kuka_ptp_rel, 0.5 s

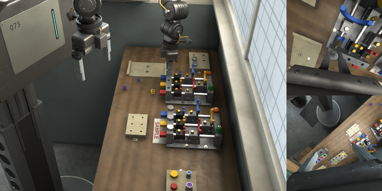R joints 134 -5 -96 119 -57 32 -138, 311 42 406, 0 0 -100, 0 100 0, 110. L joints 49 87 -80 111 -62 -12 -31, 296 556 87, -1 0 -100, 63 -78 0, 25. Torso joints 878. Base. Camera 875 -577 964, -42 65 -63, 84 54 0

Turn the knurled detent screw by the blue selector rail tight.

L: PTP_REL {A1 -1.51, A2 0.08, A3 1.41, A4 0.30, A5 0.18, A6 -0.48, A7 -59.41}
L: GRIP(0.0)
